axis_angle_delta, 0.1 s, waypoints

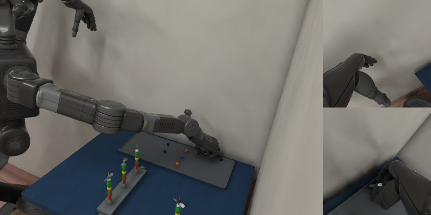R 659 -527 9, 16 19 -97, 87 -50 5, 5, tips 18 32 106, 18 61 107, 7 43 73, -10 40 65, -21 39 59. L 300 -96 468, 1 10 -99, -85 -52 -6, 96, tips 15 12 123, 21 -106 124, 4 -106 125, -13 -107 122, -28 -104 102. Base. Camera -30 -1172 693, 50 74 -45, 84 -54 6

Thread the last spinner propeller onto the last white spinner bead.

right position: 0.0 0.0 -0.4; rotation: 0.52 0.61 0.60 0.5; gripper: 0.4; thumb: 0.0 0.1 0.0; index: 0.0 0.0 0.0; middle: 0.0 0.0 0.1; ring: 0.0 0.0 0.0; little: 0.0 0.0 0.0
left position: 0.0 0.0 0.0; rotation: 0.69 -0.72 -0.01 0.1
base: 0.0 0.0 0.0
